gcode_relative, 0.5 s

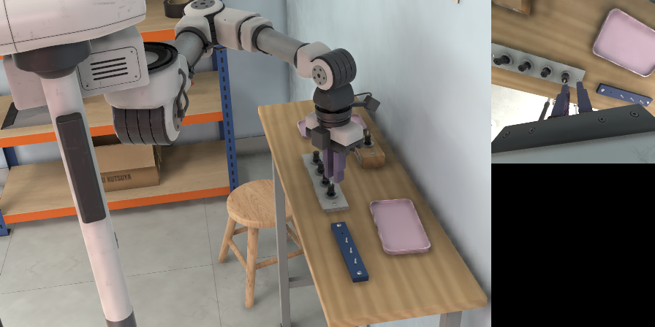R 582 -27 876, 1 -1 -100, 33 -94 1, 15. Base. Camera 120 -1015 1579, 23 82 -52, 95 -31 -7

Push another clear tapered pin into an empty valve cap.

G91 G1 X-26.3 Y-100.9 Z-3.3
